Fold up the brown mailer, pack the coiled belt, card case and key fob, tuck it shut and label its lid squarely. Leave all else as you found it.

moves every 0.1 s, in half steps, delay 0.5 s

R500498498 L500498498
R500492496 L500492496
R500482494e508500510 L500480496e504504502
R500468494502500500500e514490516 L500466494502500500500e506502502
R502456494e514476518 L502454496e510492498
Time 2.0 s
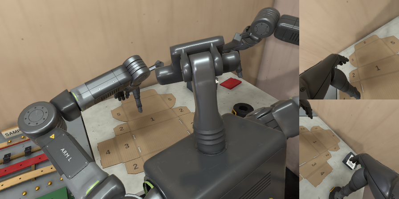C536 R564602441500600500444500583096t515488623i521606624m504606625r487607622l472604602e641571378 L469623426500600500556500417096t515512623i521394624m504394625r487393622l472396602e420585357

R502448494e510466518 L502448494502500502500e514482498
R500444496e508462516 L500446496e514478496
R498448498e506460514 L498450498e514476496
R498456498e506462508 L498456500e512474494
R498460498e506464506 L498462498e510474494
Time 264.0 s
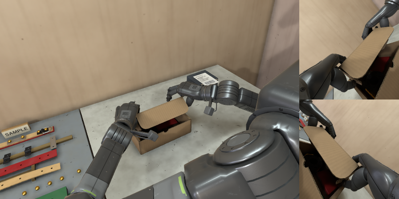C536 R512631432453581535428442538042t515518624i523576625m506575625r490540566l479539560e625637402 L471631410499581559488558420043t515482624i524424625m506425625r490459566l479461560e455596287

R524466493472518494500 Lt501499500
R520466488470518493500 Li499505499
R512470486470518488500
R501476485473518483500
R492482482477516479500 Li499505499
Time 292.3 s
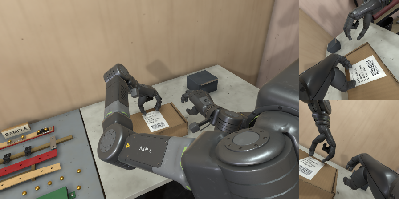C536 R523629427467572562476431568026t515526624i524568625m506567626r490541566l479539560e615637404 L486635428501600501413501451042t515481624i524426626m507423626r490460566l479461560e472597344

hold
R500500496500500500500 L499498497t499499500
R499500497 L499480497m500501500
L507470483e485492485
L518474458e478502461
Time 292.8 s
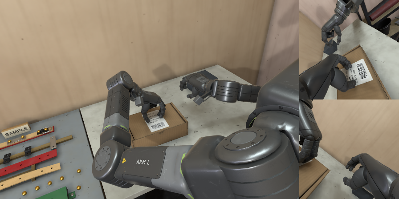C536 R525628446470582549457443570026t515527624i524568625m506567626r490541566l479539560e625625421 L489639421501600501413502451041t515481624i524426626m507426625r490460566l479461560e469603336

L521494445
L516510454
L510520473
L506526489
L502524496
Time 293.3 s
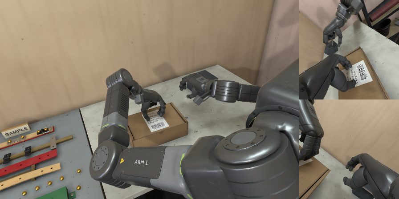C536 R525628446470582549457443570026t515527624i524568625m506567626r490541566l479539560e625625421 L490635419501600501413501451040t515480624i524426626m507426625r490460566l479461560e468602335

L500512500
hold
hold
Lm500499501
hold
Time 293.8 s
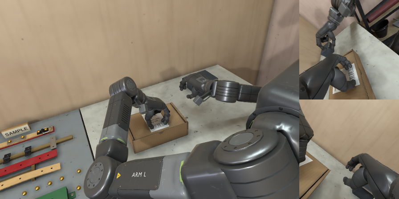C536 R525628446470582549457443570026t515527624i524568625m506567626r490541566l479539560e624626421 L493639411501600501413502451040t515481624i524426626m507426625r490460566l479461560e466605326

hold
Lt500499501
Lm499498501
R498500499
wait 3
Rt500494500i500506500m500506500 L499486497t500505500i500496500m500493500
Rt500488500i500511500m500512500 L496466498t500512500i500490500m500486500
Rt500483500i500516500m500516500 L479452493501494498500t500517499i500485500m501483499
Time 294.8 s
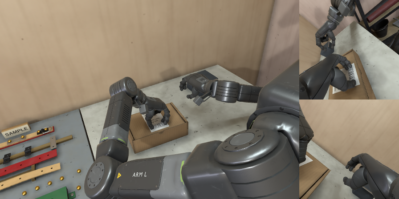C536 R525628445470582549457443570026t515527624i524568625m506567626r490541566l479539560e624626421 L493639411501600501413501451040t515480625i524426626m506426626r490460566l479461560e466605326

Rt500484500i500515500m500515500 L459456483503490499500i500488499m501489499
L432466470503484499500i500493500m500496500
L411472463502480496500t500502500
L401478460502476496500
L399480459502476496500
L399480459501476498500
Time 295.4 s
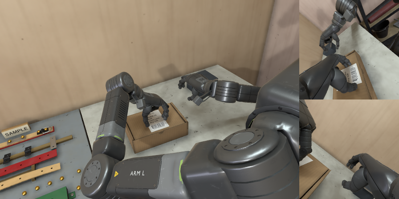C536 R525628446470582549457443570052t515513624i524581626m506581626r490541566l479539560e624626421 L490633410501600501414502449066t515493625i524414626m506411625r490460566l479461560e464603326

L401478460501476498500
L402478463503476499500
L408478464503478499500e484476466
L443486476501486498500
hold
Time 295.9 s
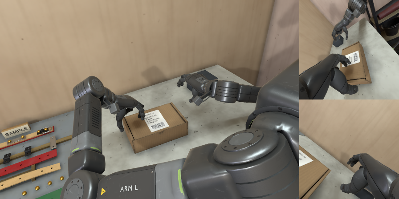C536 R524628445470582549457443570067t515506624i524588626m506588626r490541566l479539560e624626421 L466627401504600503425505433073t515497624i524409626m506409625r490460566l479461560e458600314

hold
hold
hold
hold
R503498499
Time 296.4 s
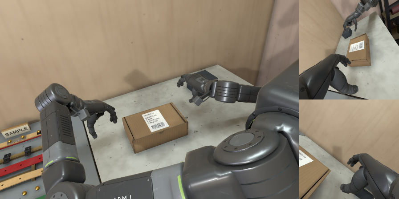C536 R524628445470582549457443570067t515505624i524588626m506588626r490541566l479539560e624626421 L446623393505600506438507422073t515497624i524409626m506409625r490460566l479461560e454595305

hold
hold
hold
R503498499
hold
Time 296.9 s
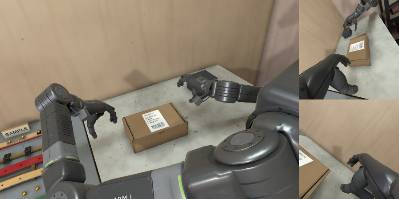C536 R524628445470582549457443570067t515505624i524588626m506588626r490541566l479539560e624626421 L446623393505600505438507422073t515497624i524409626m506409625r490460566l479461560e454595305

hold
hold
hold
hold
hold
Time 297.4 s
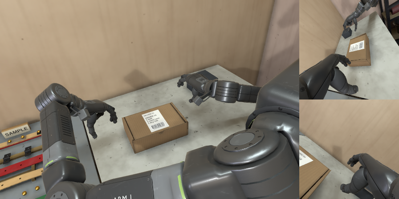C536 R525628445470582549457443570067t515505624i524588626m506588626r490541566l479539560e624626421 L446623393505600505438507422073t515497624i524409626m506409625r490460566l479461560e454595305

done
